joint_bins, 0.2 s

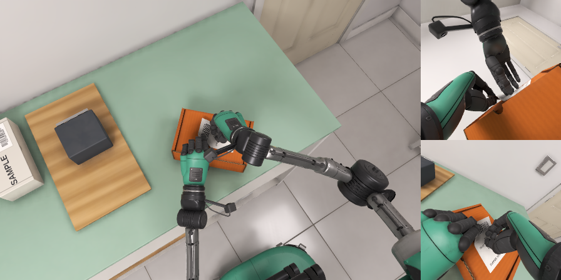R joints 69 12 -52 89 22 -90 62, 613 13 100, 13 14 -98, 98 -14 11, 4, tips 16 38 124, 21 57 126, 4 57 125, -13 57 122, -28 60 109. L joints 21 18 -20 105 50 -9 -30, 617 59 106, 82 -41 -40, -33 25 -91, 0, tips 15 -41 125, 17 -53 125, 6 -45 64, -10 -42 58, -22 -41 53. Torso joints 230. Base. Camera 327 197 962, 30 -17 -94, -44 -90 2

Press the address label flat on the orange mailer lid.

128 128 128 128 128 128 128 18 128 128 128 128 128 128 128 128 128 128 128 128 128 128 128 128 127 129 129 127 126 128 0 127 132 129 127 126 129 128 129 129 128 128 128 128 128 128 128 128 128 128
